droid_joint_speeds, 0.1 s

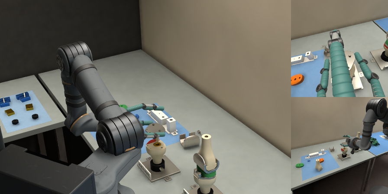R joints -2 -59 56 124 -110 86 124, 593 108 203, 79 -53 -30, -35 -80 48, 88. Torso joints 835. Base. Camera -676 -630 1081, 75 46 -47, 50 -86 -5

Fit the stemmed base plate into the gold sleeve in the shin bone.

[-0.01, -0.01, 0.16, -0.08, 0.00, -0.01, 0.09, 0.38, 0.000, 0.000, 0.000, 0.00]
